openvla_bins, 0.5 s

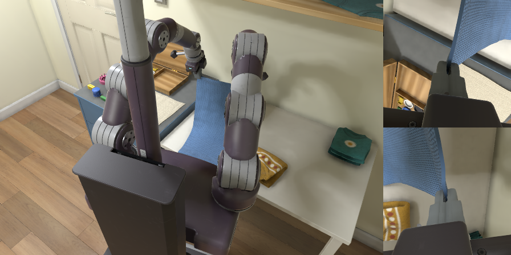R 221 -172 1231, 16 45 88, 40 -84 36, 3. L 30 -237 1299, 15 45 88, -40 85 -36, 4. Base. Camera 1751, 0 -73 -68

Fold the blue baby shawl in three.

129 129 128 128 128 128 0 128 128 128 128 128 128 18 128 128 128
